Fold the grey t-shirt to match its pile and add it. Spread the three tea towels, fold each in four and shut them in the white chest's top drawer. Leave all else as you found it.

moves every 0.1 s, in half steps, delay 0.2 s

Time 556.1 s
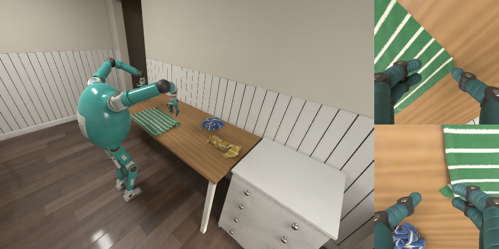C532 R480676576505600505426500567044t500469646i512530647m488530647e467590505 L390673673508599508505492600044t500531646i512470647m488470647e318587657

R519500518500486497500 L532500519503492497500
R510500510 L517500512
R503500503501498499500
hold
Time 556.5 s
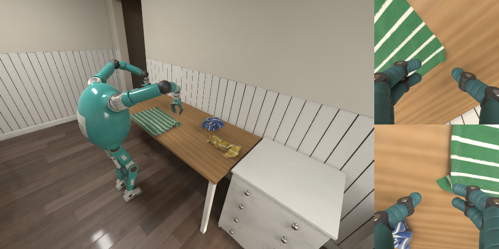C532 R486676581506600506417501556044t500469646i512530647m488530647e467592509 L399673679510599510498490599044t500531646i512470647m488470647e325589656

hold
hold
hold
L500502500
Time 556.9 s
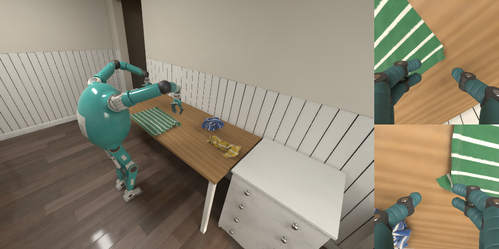C532 R486676581506600507417501556044t500469646i512530647m488530647e467592508 L399673679510599511499490599044t500531646i512470647m488470647e325589656

R500500500 L499504499
hold
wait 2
R504508507499506501500 L507510507
R509518516497512503500t500501500i500499500m500499500 L515522513499500501500
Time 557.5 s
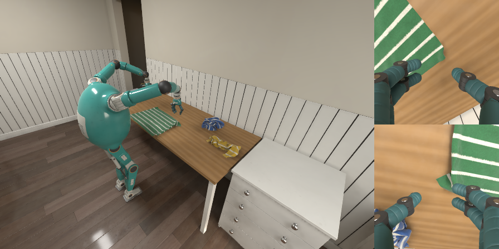C532 R486676581506600507417501556044t500469646i512530647m488530647e467592508 L399673679510599511499489599044t500531646i512470647m488470647e325589656

R515532522497518503500e502514540 L525538521494500503500
R518540525497524506500e501520545 L530546526494500503500
R516544526497526506500t500504499i500497499m500496499 L529552525496498504500
R513546526497526503500t500501500i500499500m500499500 L528552523496500504500
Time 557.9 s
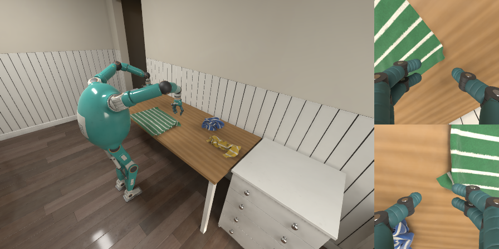C532 R488681585504600504424501565043t500470646i512529647m488530647e468595516 L403679682509599508499492600044t500531646i512470647m488470647e332596657

R511550523497526503500t500504499i500497499m500497499 L525554521496500504500
R509552521496526504500t500499500i500500501m500500501 L521558519496500504500
R509552519497524503500t500499500m500500501 L518558519496500504500
R507556519499522501500m500501500 L515560516496500504500
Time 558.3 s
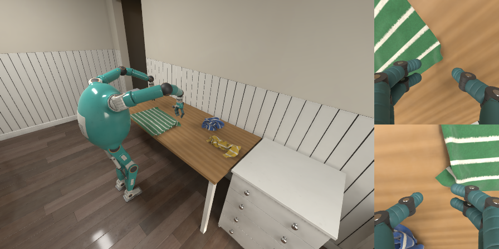C532 R491691590501600501438500578038t500472645i512527646m488527646e468603525 L408690687505600504498496600044t500531646i512470647m488470647e342609656

R504558516500520500500e495536532 L514560515496500504500
R501558513500516500500e494534528 L512558513498500504500
R501546510500512500500e497528520 L508546509498500504500
R500532506500508500500e498520513 L504532504
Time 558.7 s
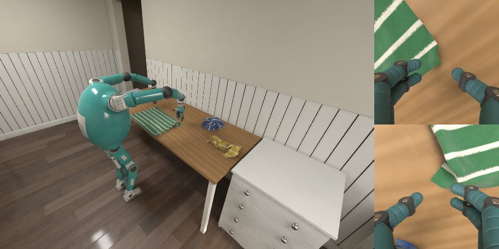C532 R492702594500600499450500587040t500471645i512528647m488528647e467610531 L411702690502600501499499600044t500531646i512470647m488470647e349620653

R501516501 L503514503
R500502500501502499500 L501502501
hold
L500502500
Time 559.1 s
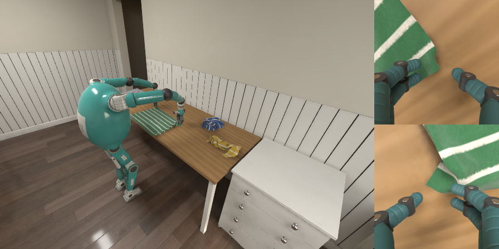C532 R492709595500600500456500590040t500471645i512528647m488528646e467614534 L413709691500600500499500600044t500531646i512470647m488470647e355629649

hold
R500500500 L500500500
R499502501 L499502496
R497506500 L500506492
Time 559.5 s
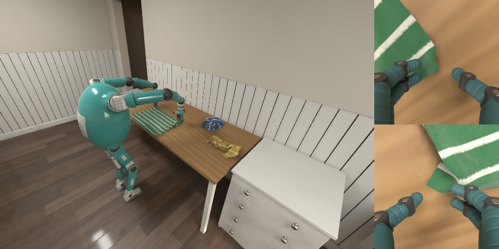C532 R492709595500600500456500590040t500471645i512528647m488528646e467614534 L413709691500600500499500600044t500531646i512470647m488470647e355629649

R497512500 L500510489
R497516500 L500514486
R497516500 L500516489
R497516500 L500518492
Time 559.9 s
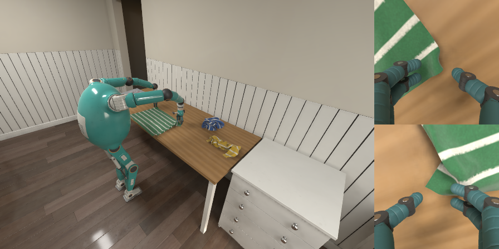C532 R491711595500600500456500590040t500471645i512528647m488528646e467615534 L413711689500600500499500600044t500531646i512470647m488470647e354628650

R499518499 L499520496
R500518500 L500518497
R500514500 L500514500
R500510500 L500510500
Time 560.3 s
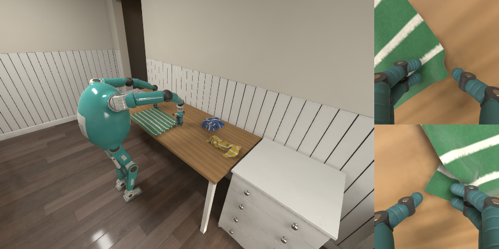C532 R491715595500600500456500590040t500471645i512528647m488528646e467618535 L413715687500600500499500600044t500531646i512470647m488470647e354630650

R500506500 L500506500
hold
hold
hold
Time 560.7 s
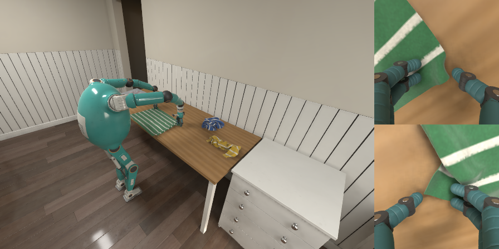C532 R491717595500600500456500590040t500471645i512528647m488528646e467619535 L413717687500600500499500600044t500531646i512470647m488470647e354631649

hold
hold
R499500499
hold
R500500500
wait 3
R500502500 L500502500
R500504500 L500504500
R500506500 L500506500
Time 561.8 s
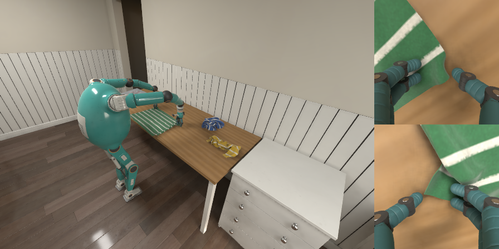C532 R490717595500600500456500590040t500471645i512528647m488528646e467619535 L413717688500600500499500600044t500531646i512470647m488470647e354631649

R500506500 L500506500
L500506500
R501506499 L500508500
Ri500500499
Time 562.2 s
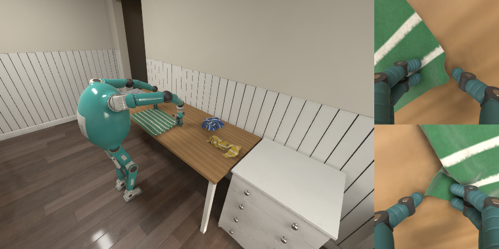C532 R490717595500600500456500590040t500471645i512528647m488528646e466619535 L413717688500600500499500600044t500531646i512470647m488470647e354632649

L500508500
Rm500500501
Ri500500501
hold
R501506499
hold
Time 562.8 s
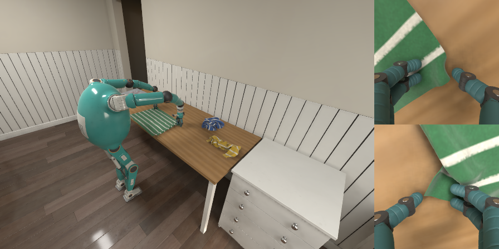C532 R490717595500600501456499590039t500471645i512527646m488527646e467619535 L413718687500600500499500600043t500531646i512471646m488471647e355633648

Rt500501500i500499500m500499500 Lt500498499i500501500m500501500
R501504499t500506499i500496499m500496499 L501506501t500493498i500504499m500504499
Rt500502500i500499500m500498500 Lt500489497i500508498m500508498
Rt500506499i500495499m500495499 Lt500487497i500510498m500510498
Rt500499501i500500501m500500501 Lm500509499
R500504497i500501501 Lt500496500i500504500m500505500
Rt500497501m500502501 Lt500500501i500502501
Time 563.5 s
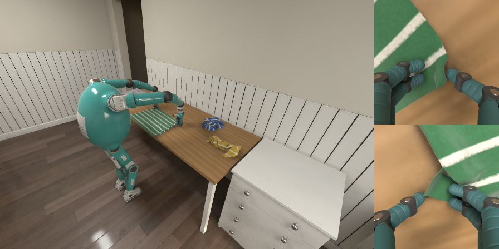C532 R490717595500600501456499590033t500475645i512525646m488525646e467620535 L413718687500600499499501600027t500521643i512477644m488477645e355633648

R501506499i500502501 L499504501t500502502m500501501
L499506501t500503502i500500502m500500501
Rm500501501 Li500499501
Ri500502501 L500508500
Rm500501501
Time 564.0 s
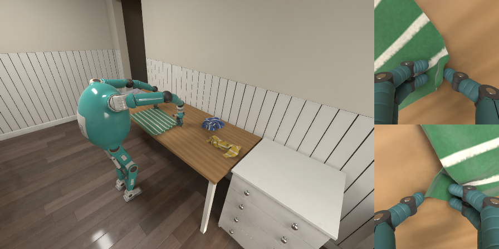C532 R491717595500600501456499590035t500473646i512525646m488526646e467620535 L413718687501600500499500600022t500519645i512480645m488480646e355633648

Rt500503499i500499500m500499500 Lt500501501i500499501
Rt500507498i500496499m500496499 Lt500503501i500497501m500498501
Rt500502500i500499500m500498500 Lt500506501i500496501m500496501
Rt500505499i500495499m500495499 Li500495501m500495501
Rt500498501i500500501m500499501 Lt500507501i500494502m500495501
L499506499t500506501m500495501
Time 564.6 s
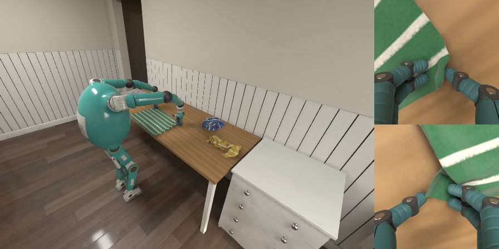C532 R490717595500600501456499590030t500477645i512523646m488524646e467620535 L413718688501600500498500600025t500521645i512480645m488479646e355633648

Rt500500501i500500501 Lt500502501i500497502m500498501
Rt500507498i500496499m500496499 Lt500497499i500499500m500501500
Rt500512496i500492498m500492498 Lt500492498i500503499m500505499
Rt500511497i500492498m500491498 Lt500487496i500507498m500508498
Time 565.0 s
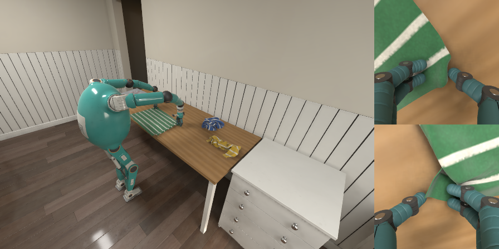C532 R490717595500600501456499590029t500477645i512522646m488523646e467620535 L413718688500600500498500600031t500526646i512478646m488476646e355633648

Rt500508497i500492498m500492498 Lt500489496i500507498m500509498
Rt500505499i500494499m500493499 L500504503t500492498i500507499m500508499
R500504497t500501500i500497500m500496500 Lt500495499i500505499m500507499
R499504499t500498502i500500501m500499501 L499504501t500498500i500503500
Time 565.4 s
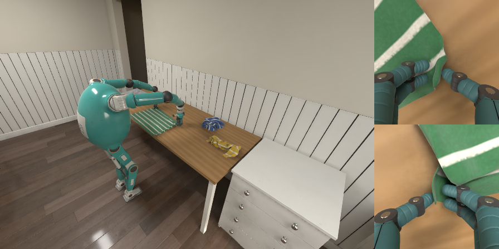C532 R491718595500600500456500590008t500490641i512514644m488516644e467620535 L413718687500600500499500600013t500513642i512484644m488482645e355633648

R501506499t500497502i500502501m500500501 L499506501t500501501i500501501m500503500
Rt500497502i500502501m500501501 L500506500t500503502i500499502m500500501
Ri500503501 L500508500t500504502i500498501m500499501
R499508499t500498501m500502501 Lt500503502i500498501m500499501
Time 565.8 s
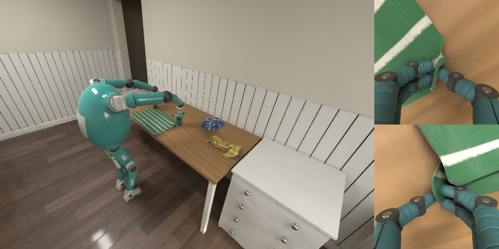C532 R491718595500600500456500590007t500489643i512512644m488514645e467620535 L413718688501600500499500600007t500510642i512487644m488486644e355633648

Rt500498501i500503501 Lt500503501i500497501
Rt500498501 Lt500502501m500498501
Rt500498501i500503502 Lt500502501i500497502
Rt500497501m500502502 Lt500503502
R500508500t500499500m500502501 Lt500502501
Rt500504499i500499500m500498500 L499508499t500496499i500501500m500502500
R500506500t500509497i500496499m500495499 Lt500492497i500505499m500506499
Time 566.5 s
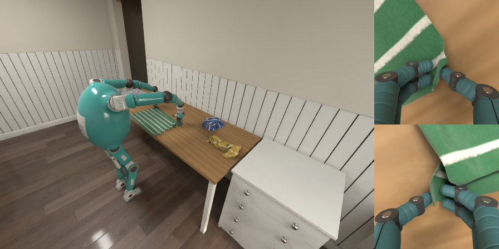C532 R491718595500600501456500590010t500486644i512513645m488514645e466620535 L413718688501600500499500600011t500514644i512487645m488486645e355633648

Rt500509497i500495499m500494499 L500506500t500491496m500507498
Rt500508497i500495499m500494499 Lt500493497i500505499
Rt500505498i500495499m500494499 Lt500495499i500504499m500506499
Rt500504499i500496499m500494499
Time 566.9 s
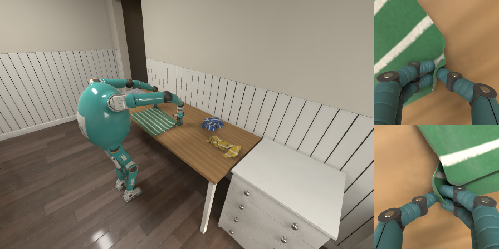C532 R490718595500600501456500590000t500494642i512510644m488512644e467620535 L413718687500600500499500600001t500508642i512490644m488489644e355633648

Rt500504499i500496499 Li500505499
Rm500494498 L500506500t500495498m500506498
R502508496t500505498i500495498m500493498 Lt500494498i500506499m500507498
Li500506498
hold
L500508500t500493497
Li500507498m500508498
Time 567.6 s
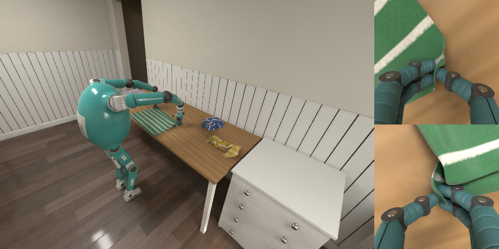C532 R490718595500600501456499590000t500496642i512508644m488511645e467620535 L413718687501600500499500600001t500507643i512490645m488489645e355633648

hold
R503504497499498501500 L500506500
R503498497499492501500 L499502501
R506490497499486499500t500505498 L499496501m500508497
R507482499500480497500 L499488501501500499500t500492497
R508476500501476499500t500505498i500494498m500494498 L500482503i500507497
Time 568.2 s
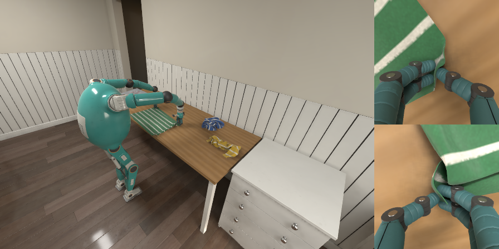C532 R491717595500600500453500588000t500496642i512508644m488509645e467620535 L413718687500600500499500600000t500508643i512491645m488490646e355633649

R508476500500474500500 L500482500501500499500
R508482500500474500500 L500488500501500499500i500508497
R508486503501474499500t500506498 L500488503
R510488505500472497500 L500490503501500499500
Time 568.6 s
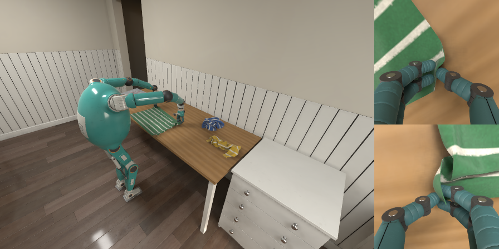C532 R493712595501600501436500577000t500496642i512508645m488508645e467617533 L413714688502600501499499600000t500508644i512490645m488490646e352628651

R510490505500472497500i500493498 L500494503503498497500
R511492506500474497500t500506497m500494498e497498506 L498496504t500491496
R515492508500474497500e497500508 L500496503501500499500
R515492510500474497500i500492497e497504508 L501496504m500509497
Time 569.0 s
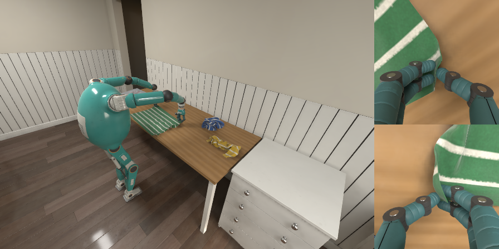C532 R495709596503600502421501562000t500497643i512509646m488508645e467617533 L413712689503600503498497600000t500508644i512491646m488490646e351626652

R514496512501474499500t500507497e497508508 L500498506503500500500
R517496512501472499500m500494498 L501498504
R518496513500472497500 L503496506503500497500
R518498513500474497500 L503498506
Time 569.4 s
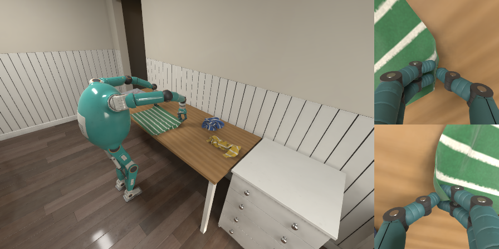C532 R498707599504600504410502544000t500497643i512509646m488507645e467618534 L413711690504600505498496600000t500508644i512491646m488490646e351625652

R517498515500474497500i500490497 L501500507501500499500
R515500513502474496500i500490496m500494497 L503502509503500497500
R515504513502478496500 L504502507
R514508512503482494500t500507497m500493498 L504504507503500497500
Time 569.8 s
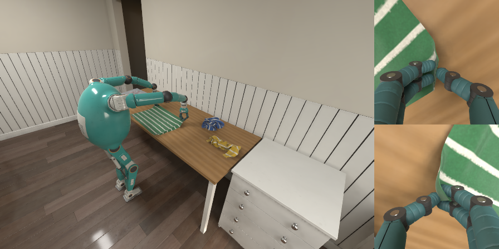C532 R502706602505600505404503528000t500497643i512510647m488507645e466620537 L414710691506600506498494600000t500508644i512491646m488490646e350625652

R514514512502482493500 L505508509504500496500
R515518513502484493500 L505510511504500496500
R514522515503484494500t500508496i500490496m500493497 L507512513504500496500
R514522512503484494500 L508514514504500496500
